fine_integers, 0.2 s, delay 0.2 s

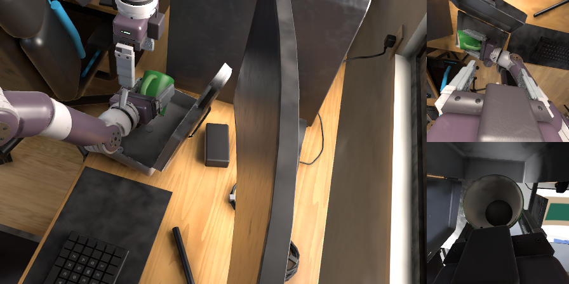R 396 408 870, 18 96 -21, -96 13 -24, 78. L 405 272 1081, 0 0 -100, 0 -100 0, 94. Camera 634 -323 1695, -6 60 -80, 96 26 13
39639,40760,86972,-13542,12742,8087,7756,40494,27221,108104,31399,-7,-34,9400

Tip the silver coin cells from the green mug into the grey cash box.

39453,40769,87039,-13544,12717,8084,6741,40488,27221,108107,31410,-7,-17,9400
